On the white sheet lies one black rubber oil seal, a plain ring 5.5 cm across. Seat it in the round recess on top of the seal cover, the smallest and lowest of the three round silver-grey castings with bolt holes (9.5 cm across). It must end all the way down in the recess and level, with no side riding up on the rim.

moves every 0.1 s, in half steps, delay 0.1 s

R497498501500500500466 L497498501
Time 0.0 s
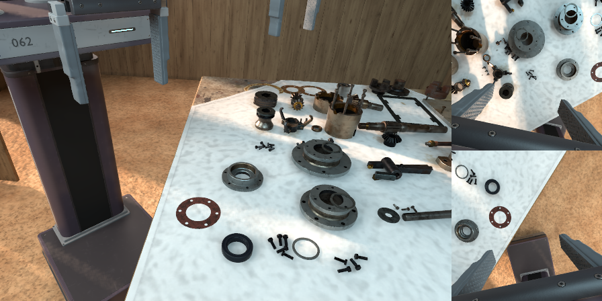C533 R470543355500600500426500433110e419450385 L542535428500600500426500433110e487446453

R508506497499498497500
R527520490497496496500
R548538483494492493500
R567552476493488488500
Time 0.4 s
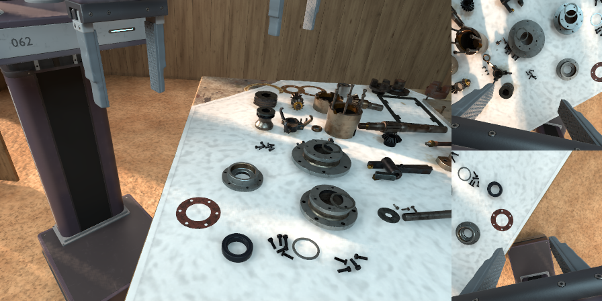C533 R474546354501600499427500431076e421451384 L542535428500600500426500433110e487446453

R576560474492484485500
R579562473489482481500
R577564472487482481500
R575566473487484481500
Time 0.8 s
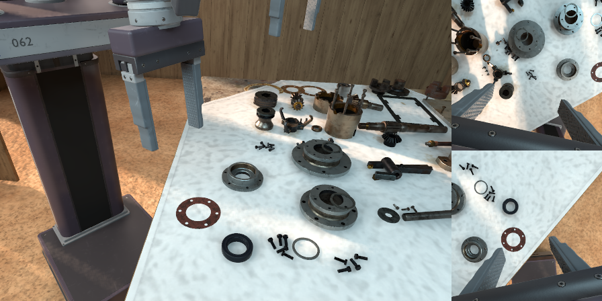C533 R490559348512599493436502423076e430462381 L542535428500600500426500433110e487446453

R572570474487484481500
R569572475487484481500
R564576477487484481500
R559580479487486481500
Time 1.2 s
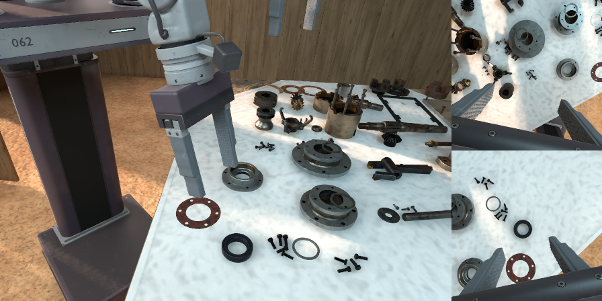C533 R507577342526596486447502415076e439481377 L542535428500600500426500433110e487446453

R551582482486488482500
R540580486487488485500
R525570490492492489500
R512556494494496493500
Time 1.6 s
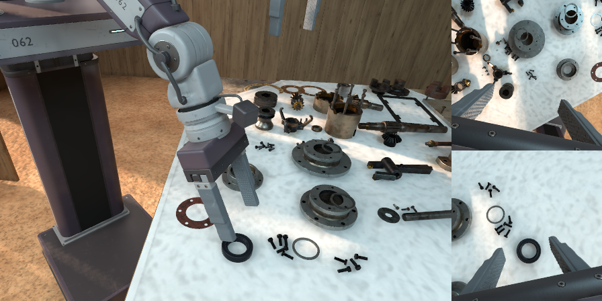C533 R516594339536592482454500411076e442498376 L542535428500600500426500433110e487446454

R504534497
hold
hold
R497498501
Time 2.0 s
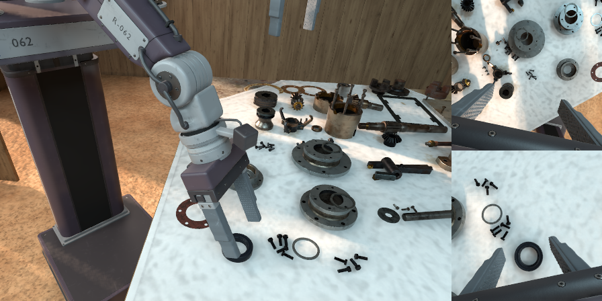C533 R516598339538591481455500411076e442502376 L542535428500600500426500433110e487446454

hold
R497502501
R496510503
R496518505
R496522503501498498500
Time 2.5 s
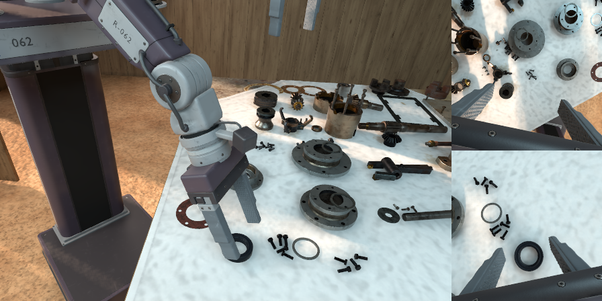C533 R516601339537591481455500411076e442504377 L542535428500600500426500433110e487446453

R496522503
R497518501
R497514501
R498506499
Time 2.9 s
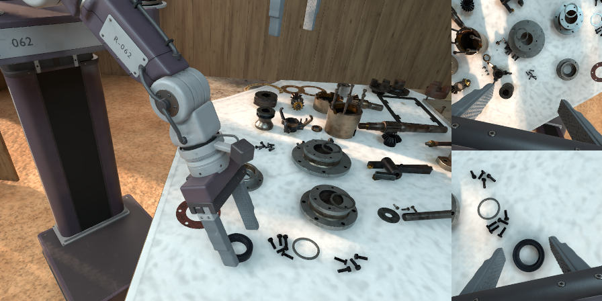C533 R516605340538591481455500411076e442508376 L542535428500600500426500433110e487446453

R497502501
hold
R497500501500500500467
hold
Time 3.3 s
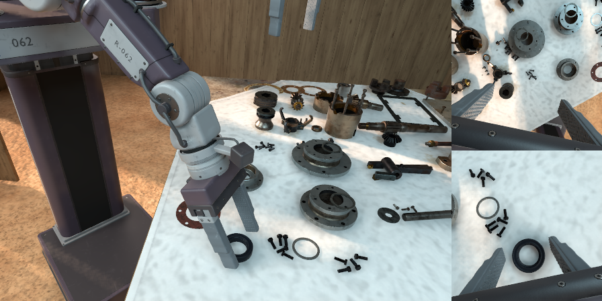C533 R516606340538591481455500411076e442509377 L542535428500600500426500433110e487446453

hold
hold
hold
hold
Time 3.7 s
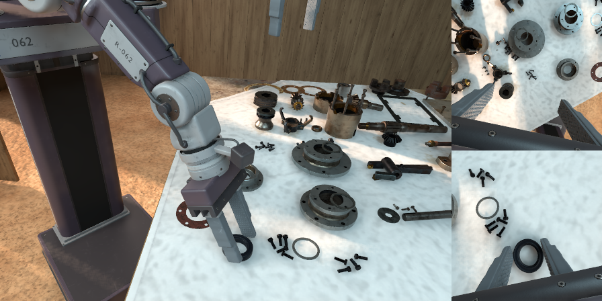C533 R516606340538591481455500411048e442509377 L542535428500600500426500433110e487446453

hold
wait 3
R496496500
R493496501
hold
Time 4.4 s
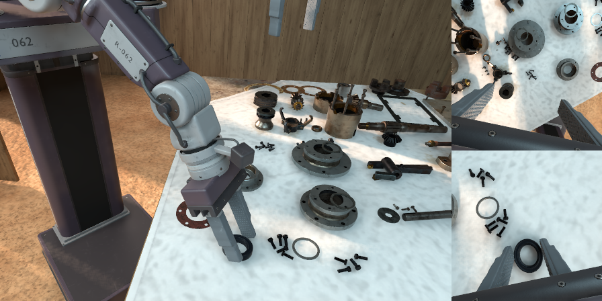C533 R516605340538591481455500411046e442508376 L542535428500600500426500433110e487446453

hold
hold
R499476511500498500500
R501454527500496500500
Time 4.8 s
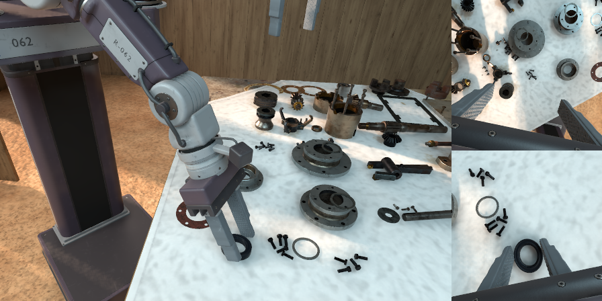C533 R516605340538591482455500410046e442506377 L542535428500600500426500433110e487446453

R503444559500490500500
R506450587500484500500
R509462604500482500500
R511476609500480500500
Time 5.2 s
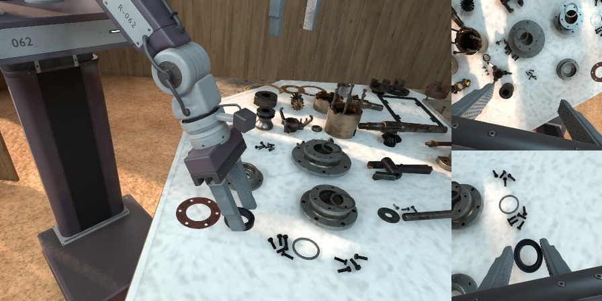C533 R517595354540590484463500407046e444491384 L542535428500600500426500433110e487446453

R510486611500478500500
R510494611502478501500
R510504606502480501500
R509510597500482500500
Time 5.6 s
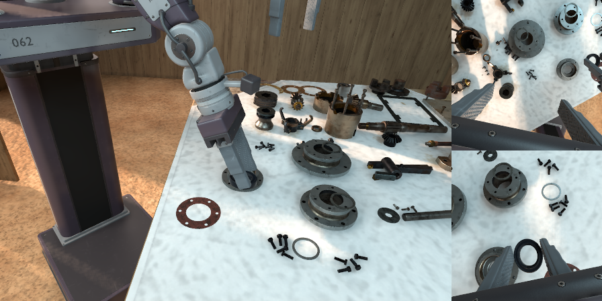C533 R520593377541590490478500403046e447487395 L542535428500600500426500433110e487446453

R505518573500486500500
R503520546502490501500
R499514522 L496498498
R497504505501498498500
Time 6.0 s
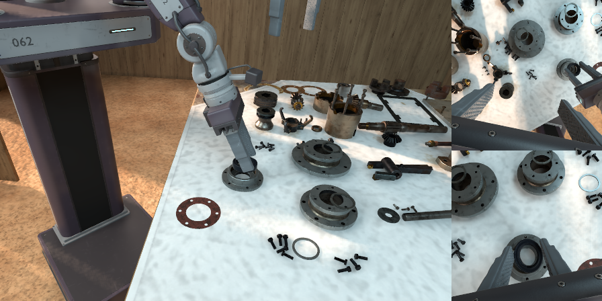C533 R522597390542591494487500401046e448490400 L542535428500600500426500433110e487446453

hold
hold
hold
hold
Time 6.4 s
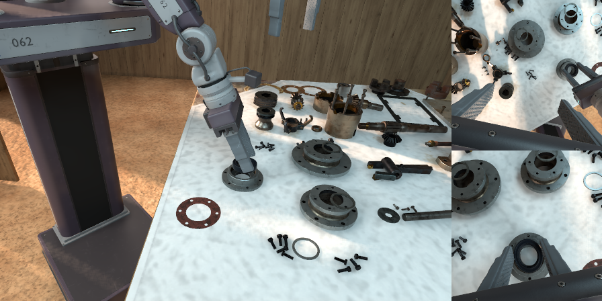C533 R522597390542590494487500401046e448490400 L542535428500600500426500433110e487446453

hold
R498498499
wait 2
R494504504
R491510505
R494514504
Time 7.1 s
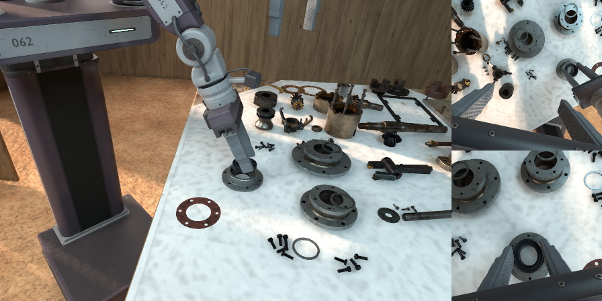C533 R521598391542590494487500401046e448490400 L542535428500600500426500433110e487446453

R495514502
R497510501
R497506501500498500500
R497502501
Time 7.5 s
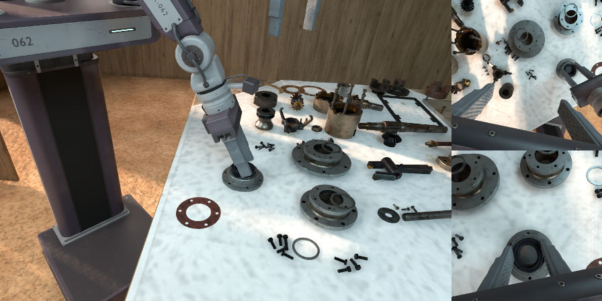C533 R521600391542590494487500401046e448492400 L542535428500600500426500433110e487446453

hold
hold
R497502501500500500516
hold
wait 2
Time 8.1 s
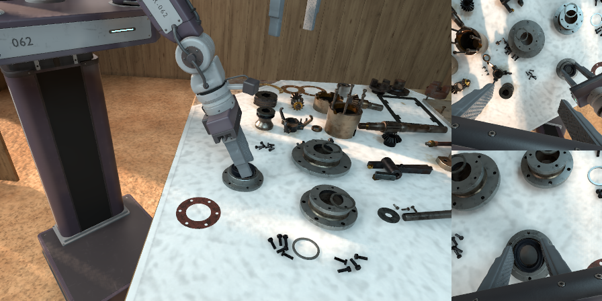C533 R521601391542590495488500401046e449492400 L542535428500600500426500433110e487446453

hold
hold
hold
hold
R498492499
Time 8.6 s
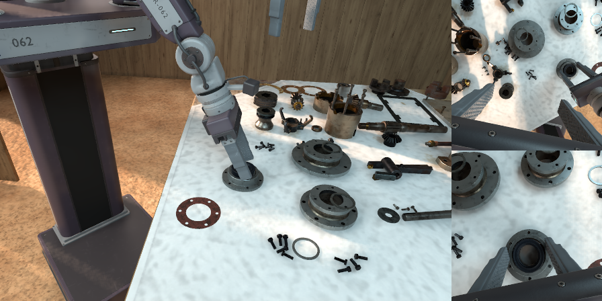C533 R521601391542590495488500401062e449493400 L542535428500600500426500433110e487446453

R500484500502500501500
R500482500
R501488498
R501494498500502500500
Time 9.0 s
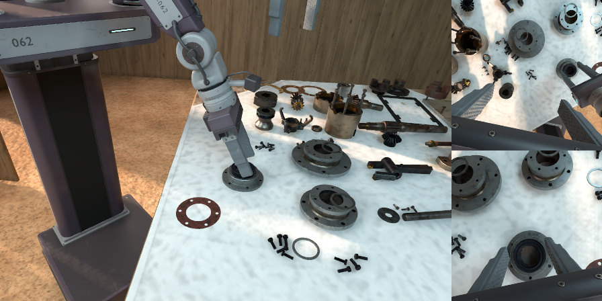C533 R521599391542591495488501401062e448491400 L542535428500600500426500433110e487446453

hold
hold
hold
R497496501500500500464
hold
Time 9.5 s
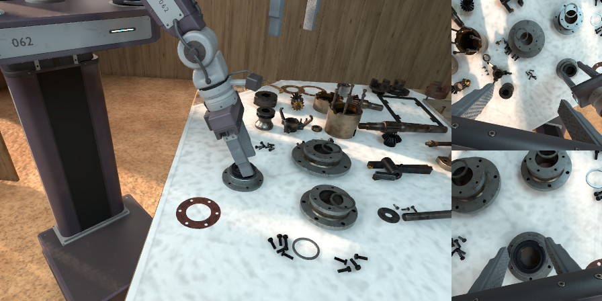C533 R522598391542591495487501401062e448491400 L542535428500600500426500433110e487446453

R497498501
hold
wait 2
R498500499
R498504499
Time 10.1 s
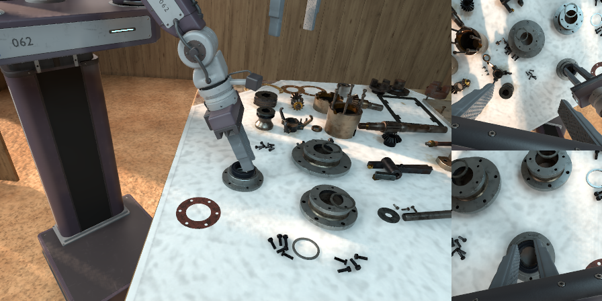C533 R522598391541591495487501401026e448491400 L542535428500600500426500433110e487446453

R497510501
R497512501
R496514500
R496518500
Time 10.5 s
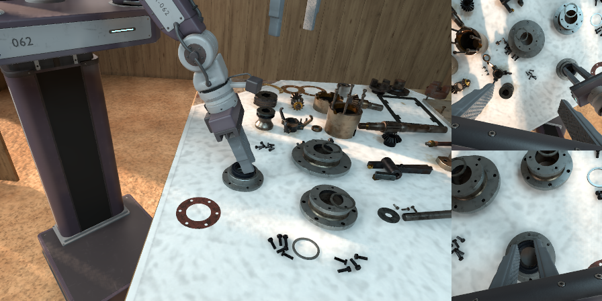C533 R522600391542591495487500401026e449493400 L542535428500600500426500433110e487446453

R496520500
R496518500
R495520502
R496520500
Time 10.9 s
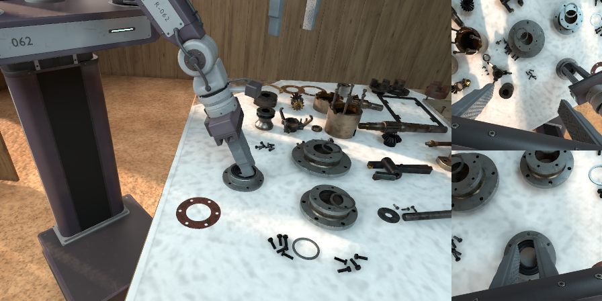C533 R522602391542591495487500401026e449495400 L542535428500600500426500433110e487446453

hold
R496518500
R501500498500500500500
hold
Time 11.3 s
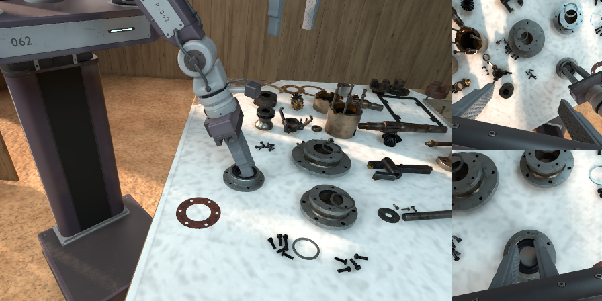C533 R522602391542591494487500401026e449495400 L542535428500600500426500433110e487446453

hold
R497500501
hold
R497492501
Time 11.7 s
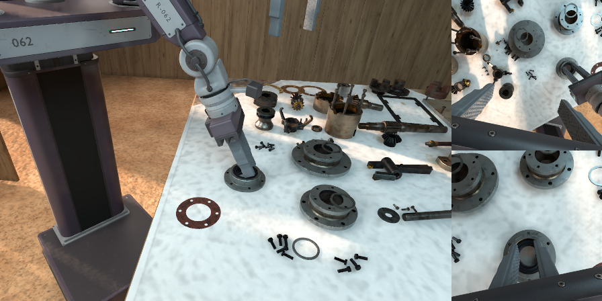C533 R522602391542590494487500401026e449495400 L542535428500600500426500433110e487446453

R496476500
R493454501501500498540
R486436502501500498540
R477430502500500500540
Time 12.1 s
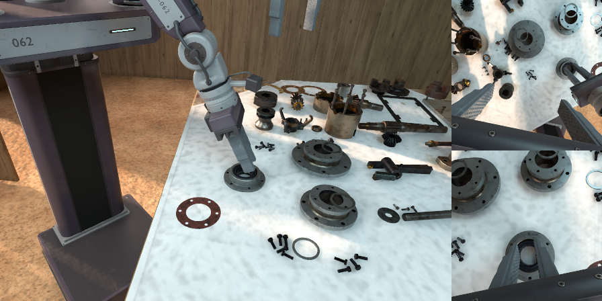C533 R522596391543590494487500401034e447486400 L542535428500600500426500433110e487446453

R470434503499500502530
R467446504
R471460504
R479476503
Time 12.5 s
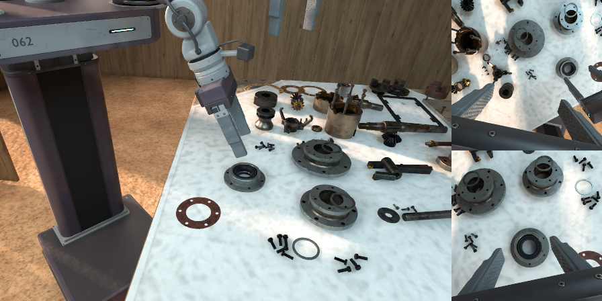C533 R516583392543590494487500401080e443474401 L542535428500600500426500433110e487446453

R488488501
hold
hold
hold
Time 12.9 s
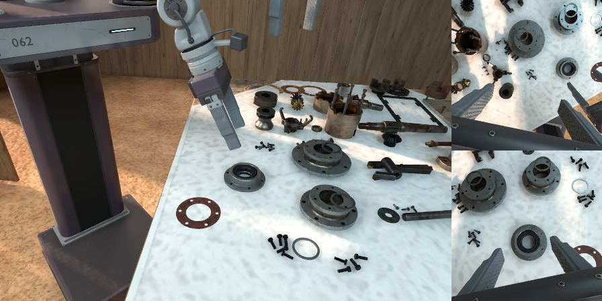C533 R514581392542590494487500401080e442472401 L542535428500600500426500433110e487446453

hold
hold
hold
hold
